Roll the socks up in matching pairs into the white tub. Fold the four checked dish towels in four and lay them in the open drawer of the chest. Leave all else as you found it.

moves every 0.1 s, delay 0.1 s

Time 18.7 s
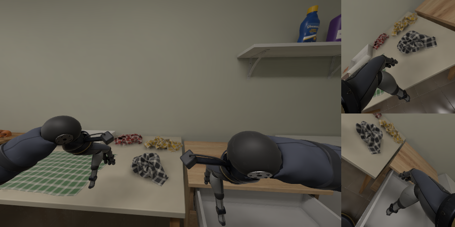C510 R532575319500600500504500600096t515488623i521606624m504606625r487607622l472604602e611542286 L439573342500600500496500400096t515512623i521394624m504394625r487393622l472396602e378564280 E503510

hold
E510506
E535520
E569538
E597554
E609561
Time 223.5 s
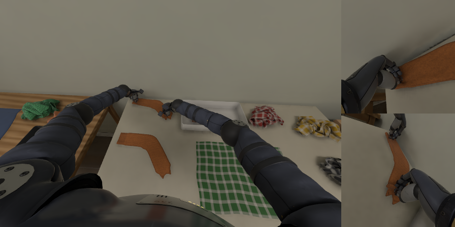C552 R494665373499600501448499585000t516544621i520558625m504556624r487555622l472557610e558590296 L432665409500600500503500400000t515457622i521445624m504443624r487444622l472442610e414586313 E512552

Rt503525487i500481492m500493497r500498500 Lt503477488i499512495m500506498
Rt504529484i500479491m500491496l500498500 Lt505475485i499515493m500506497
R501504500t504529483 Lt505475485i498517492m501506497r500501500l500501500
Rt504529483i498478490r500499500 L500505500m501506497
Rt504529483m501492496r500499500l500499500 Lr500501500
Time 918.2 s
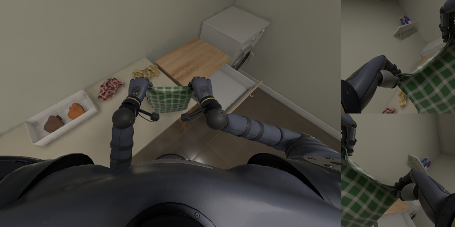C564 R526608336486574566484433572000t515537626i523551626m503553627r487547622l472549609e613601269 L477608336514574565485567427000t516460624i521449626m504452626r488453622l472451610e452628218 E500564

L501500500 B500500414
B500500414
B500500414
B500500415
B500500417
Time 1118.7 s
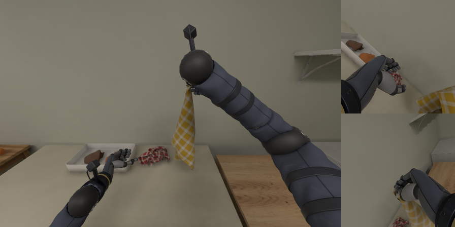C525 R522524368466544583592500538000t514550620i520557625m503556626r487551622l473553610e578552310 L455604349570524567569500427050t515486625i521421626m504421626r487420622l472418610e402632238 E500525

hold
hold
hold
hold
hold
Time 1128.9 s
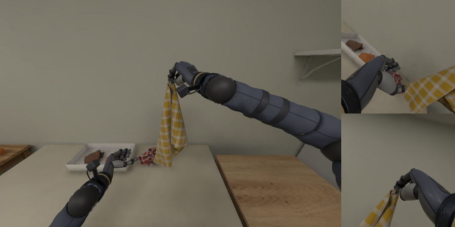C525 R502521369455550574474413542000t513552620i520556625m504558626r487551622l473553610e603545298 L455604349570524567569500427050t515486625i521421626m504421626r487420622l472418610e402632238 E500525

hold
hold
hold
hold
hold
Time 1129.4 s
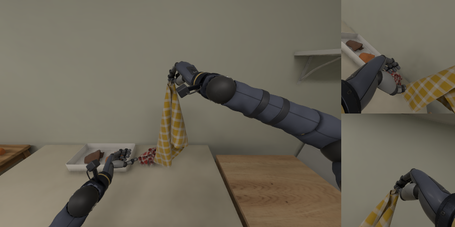C525 R502521369455550574474413542000t513552620i520556625m504558626r487551622l473553610e603545298 L455604349570524567569500427050t515486625i521421626m504421626r487420622l472418610e402632238 E500525

hold
hold
hold
hold
hold
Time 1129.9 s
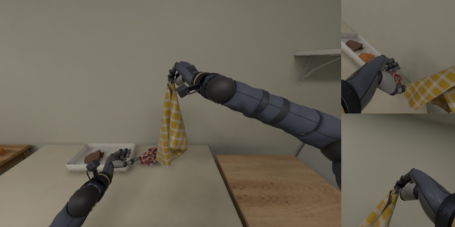C525 R502521369455550574474413542000t513552620i520556625m504558626r487551622l473553610e603545298 L455604349570524567569500427050t515486625i521421626m504421626r487420622l472418610e402632238 E500525

hold
hold
hold
hold
hold
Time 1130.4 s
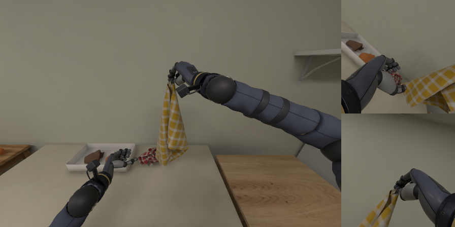C525 R502521369455550574474413542000t513552620i520556625m504558626r487551622l473553610e603545298 L455604349570524567569500427050t515486625i521421626m504421626r487420622l472418610e402632238 E500525

hold
hold
hold
hold
hold
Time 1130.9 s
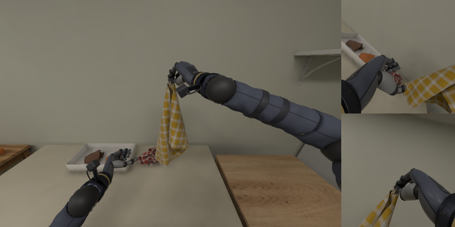C525 R502521369455550574474413542000t513552620i520556625m504558626r487551622l473553610e603545298 L455604349570524567569500427050t515486625i521421626m504421626r487420622l472418610e402632238 E500525

hold
hold
hold
hold
hold
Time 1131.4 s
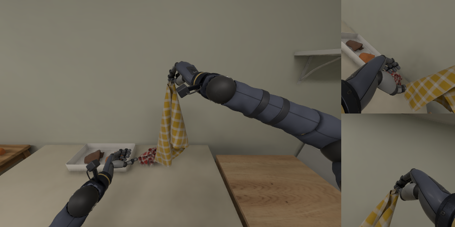C525 R502521369455550574474413542000t513552620i520556625m504558626r487551622l473553610e603545298 L455604349570524567569500427050t515486625i521421626m504421626r487420622l472418610e402632238 E500525

hold
hold
hold
hold
hold
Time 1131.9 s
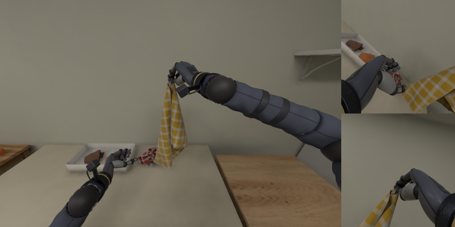C525 R502521369455550574474413542000t513552620i520556625m504558626r487551622l473553610e603545298 L455604349570524567569500427050t515486625i521421626m504421626r487420622l472418610e402632238 E500525

hold
hold
hold
hold
hold
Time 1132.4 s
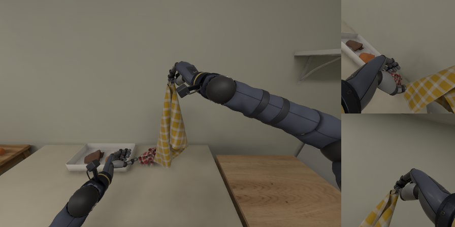C525 R502521369455550574474413542000t513552620i520556625m504558626r487551622l473553610e603545298 L455604349570524567569500427050t515486625i521421626m504421626r487420622l472418610e402632238 E500525

hold
hold
hold
hold
hold
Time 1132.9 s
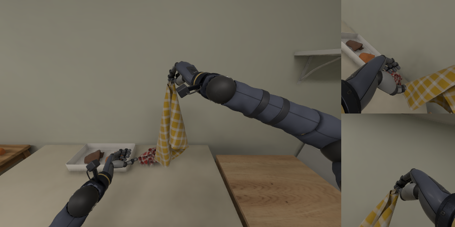C525 R502521369455550574474413542000t513552620i520556625m504558626r487551622l473553610e603545298 L455604349570524567569500427050t515486625i521421626m504421626r487420622l472418610e402632238 E500525

hold
hold
hold
hold
hold
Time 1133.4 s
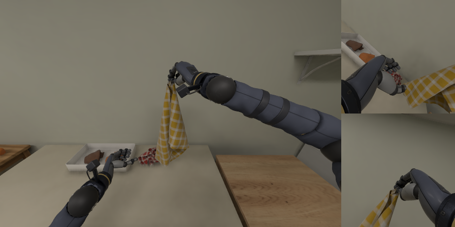C525 R502521369455550574474413542000t513552620i520556625m504558626r487551622l473553610e603545298 L455604349570524567569500427050t515486625i521421626m504421626r487420622l472418610e402632238 E500525

hold
hold
R500499500 L498501497503500502500
L496502493506500505500
R500498499 L495503491507500506500
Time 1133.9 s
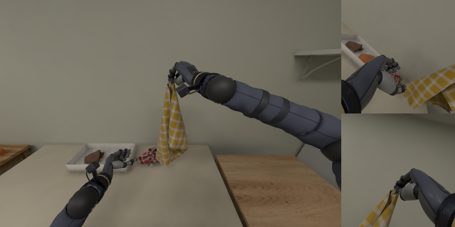C525 R502521369455550574474413543000t513552620i520556625m504558626r487551622l473553610e603545298 L454604348570524567569504427050t515486625i521421626m504421626r487420622l472418610e402632237 E500525

R500497499 L495502492507500507500
R500497500 L495502493507500507500
R500497500 L496503493507500507500
R500497500 L496503492507500506500
R500496499 L496503492507500506500
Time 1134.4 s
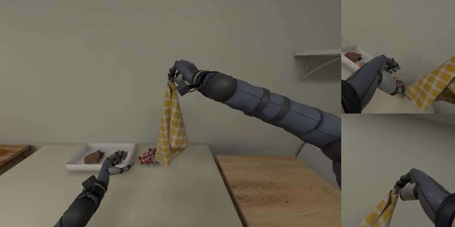C525 R502520369455550574474413542000t513552620i520556625m504558626r487551622l473553610e603545298 L451606344567524571567522429050t515486625i521421626m504421626r487420622l472418610e402632228 E500525

R499496499 L496503492508500507500
R499496499 L496503493508500508500
R500496500e500493498 L496503493508500508500
R500496500e500493498 L497504493509499508500
R500495500 L498504493509499508500
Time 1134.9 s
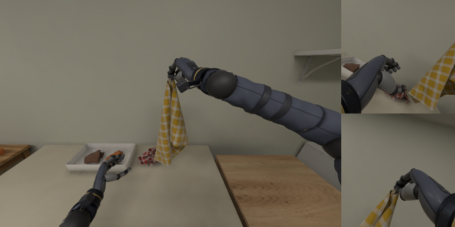C525 R502518369455550574474413542000t513552620i520556625m504558626r487551622l473553610e602543298 L449607340563523574562542434050t515486625i521421626m504421626r487420622l472418610e404633219 E500525

R500495500 L497503493509500508500
R500494500 L497503494509500508500
R499494500 L497504494510500509500
R499494499 L498504494510500509500
R499493499 L499504495510500509500
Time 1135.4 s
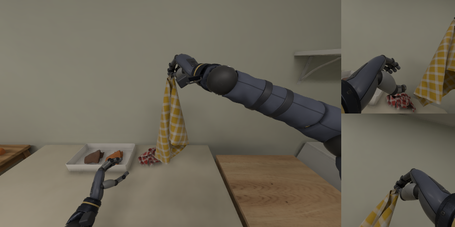C525 R502515369455550574474413543000t513552620i520556625m504558626r487551622l473553610e602541298 L447609337559519578554562443050t515486625i521421626m504421626r487420622l472418610e413636212 E500525

R500492500 L499505496511500510500
R500493500 L499505497512500511500
R499493500 L500505499511500511500
R499491500 L501505499511500510500
R498489500 L502506499512500511500e528507506
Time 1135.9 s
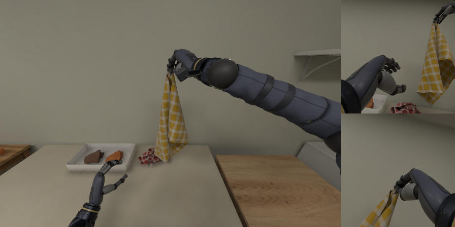C525 R501511369455550574474413543000t513552620i520556625m504558626r487551622l473553610e601538297 L447612335556515582539582458050t515486625i521421626m504421626r487420622l472418610e426640209 E500525

R497488500 L503507500513500511500e526507508
R496487500 L505507500513500512500e515505509
R495486500 L505506500513500512500e505503509
R495486500 L505506500513500512500e499501509
R494486499 L506506500513500512500e495501509
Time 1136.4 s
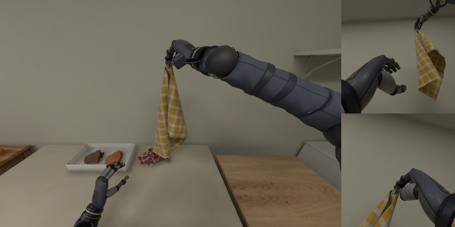C525 R499503369455550574474413543000t513552620i520556625m504558626r487551622l473553610e597533297 L449615335553506585517597483050t515486625i521421626m504421626r487420622l472418610e435643214 E500525

R495487500 L507505499513500513500e489500510
R495488500 L507504499513499513500e485499509
R495490500 L507502500513496512500e489499507
R495491499 L507501500513493510500e496500505
R497492500 L509501500513491509500e500501505
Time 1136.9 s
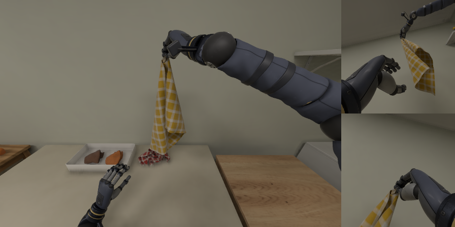C525 R497498369455550574474413543000t513552620i520556625m504558626r487551622l473553610e594530297 L453617335549497587497600505050t515486625i521421626m504421626r487420622l472418610e431643218 E500525

R497492500 L509501501513490509500e500501505
R496493500 L509501502513490509500e500501507
R495493500 L509502502514490509500e498501508
R495493500 L509501503514490509500e497500509
R496494500 L510501504513490509500e496500511
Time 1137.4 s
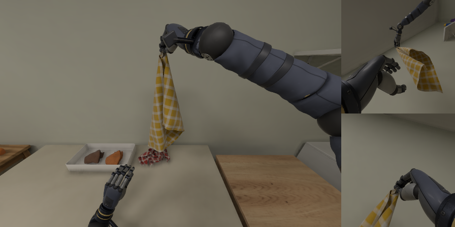C525 R494494369455550574474413542000t513552620i520556625m504558626r487551622l473553610e591527298 L457617336533481592477594527050t515486625i521421626m504421626r487420622l472418610e431643221 E500525

R497494499 L510501504513490509500e498500511
R497495500 L510502504513490509500e500501512
R496494500 L510501505512490509500e500501513
R496495500 L510502505512491509500e499500513
R496496500 L509501505512491508500e498499515
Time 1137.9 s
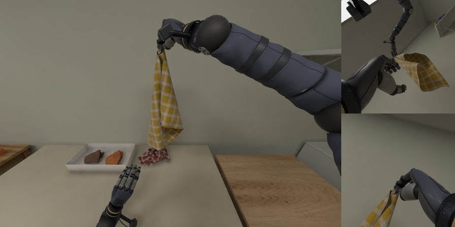C525 R492491369455550574474413543000t513552620i520556625m504558626r487551622l473553610e588524298 L462617339520462590454578543050t515486625i521421626m504421626r487420622l472418610e430644229 E500525

R496496500 L509501505512491508500e497499515
R496496500 L509501506511491508500e497499515
R497497500 L508501506511492508500e496499516
R497497499 L508501506511492508500e497498516
R497497499 L508502506511492508500i500499500m500499500e500499515
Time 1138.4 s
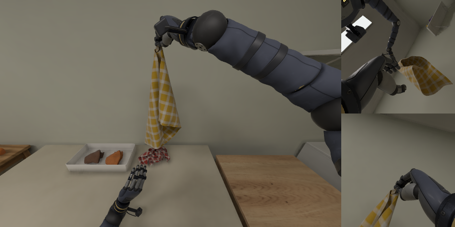C525 R490489369455550574474413542000t513552620i520556625m504558626r487551622l473553610e586523298 L467617342512445583436559549050t515486625i521421626m504421626r487420622l472418610e429643237 E500525

R497497500 L508501506510492507500e500498515
R497498500 L509500507510492507500l500499500e498497516
R497498500 L508499508510493507500
R497498500 L507500509509493506500
R497498500 L507499509509493506500e502498516
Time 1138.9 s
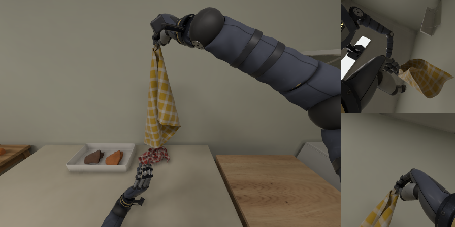C525 R489488369455550574474413542000t513552620i520556625m504558626r487551622l473553610e585522298 L470617345509433574423542548051t515486625i521420626m504420626r487420622l472418610e429642244 E500525

R497498499 L507499509509493506500t500501500i500499500m500499500r500499500e496496517
R497498499 L507498510508494506500
R497498500 L507498510508494506500l500499500
R498498500 L507498510508494506500
R498499500 L506498510507494505500
